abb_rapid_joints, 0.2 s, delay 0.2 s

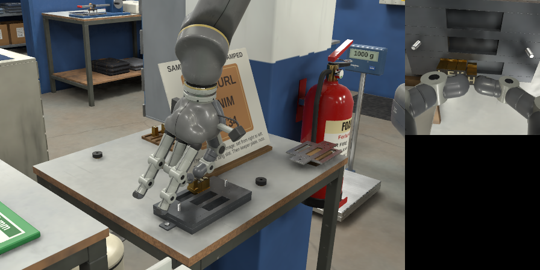R joints -11 33 -12 122 -8 25 -57, 530 -25 54, 8 -12 -99, 58 81 -5, 4, tips 0 -16 158, 30 108 170, 0 12 161, -30 112 168. Torso joints 791. Base. Camera 418 760 446, 11 -93 -35, -99 -12 1
MoveAbsJ [-11.3,32.6,-11.6,121.8,-8.2,25.0,-57.4], vmax, fine, tool0;
g_MoveTo 4.5;
Set_thumb [0.0,-15.9,158.2];
Set_index [30.3,108.4,169.5];
Set_middle [0.0,11.9,160.5];
Set_ring [-30.3,111.6,167.8];
Set_torso [790.8];
Set_base [0.0,0.0,0.0];

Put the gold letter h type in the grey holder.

MoveAbsJ [-8.6,32.6,-9.7,122.7,-6.4,22.2,-58.4], vmax, fine, tool0;
g_MoveTo 0.0;
Set_thumb [0.0,-13.0,156.3];
Set_index [30.3,108.3,169.6];
Set_middle [0.0,7.8,158.4];
Set_ring [-30.3,115.4,164.7];
Set_base [0.2,0.0,0.0];
